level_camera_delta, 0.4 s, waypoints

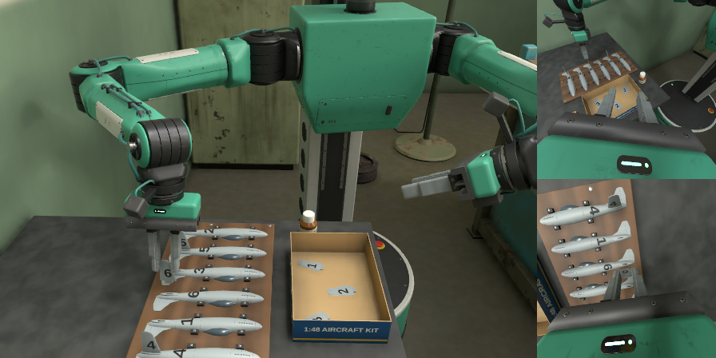R -171 506 582, -5 99 -16, -100 -5 3, 20. L 228 372 602, -76 50 42, 57 22 79, 39. Camera 589, 0 51 86, 100 0 0

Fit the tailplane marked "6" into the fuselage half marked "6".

R501508494499500498498 L500500500
